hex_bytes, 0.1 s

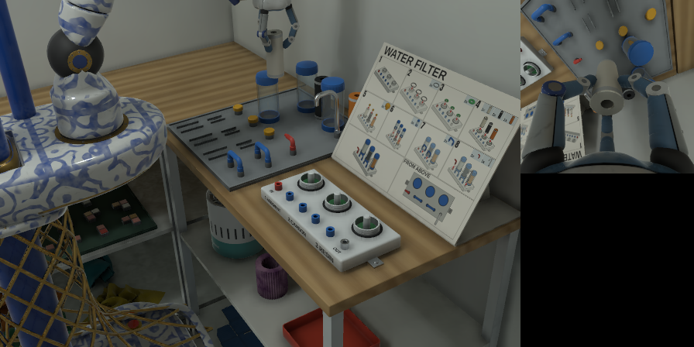R 2 527 1472, 0 100 1, 48 0 87, 36, tips 0 -26 145, 22 13 146, -23 13 146. Base. Camera 782, -3 52 85, 100 6 0

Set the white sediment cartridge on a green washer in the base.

73371B814800800800D9B800800800800800800800800800800800800
